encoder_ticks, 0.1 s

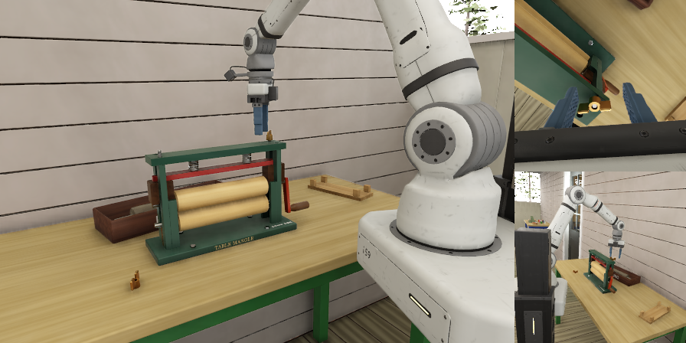R joints 64 21 101 0 57 -41, 284 -460 269, 0 0 -100, -39 -92 0, 56. Torso joints 511. Base. Camera 449 494 390, -15 -96 -24, -99 16 -2
2778,2289,3203,2048,2699,1581,56,511,0,0,2048

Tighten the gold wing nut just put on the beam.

2800,2306,3176,2049,2708,1556,56,511,0,0,2048
